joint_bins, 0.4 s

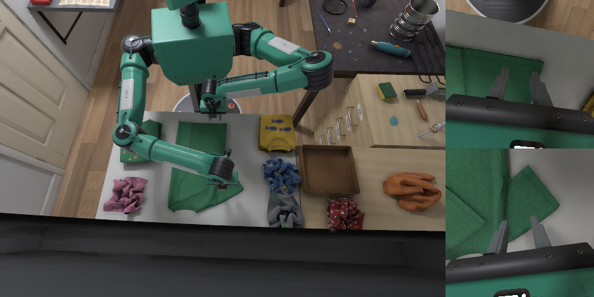R joints 88 7 -82 70 -94 95 -107, 660 45 78, 0 3 -100, 18 98 3, 36. L joints 116 21 -108 133 105 -70 95, 341 49 78, -2 4 -100, 18 98 4, 36. Torso joints 479. Base. Camera 857 22 970, -37 4 -93, 14 99 -1

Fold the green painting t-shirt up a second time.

129 103 123 103 125 128 127 84 127 149 119 137 117 134 118 84 129 128 128 128
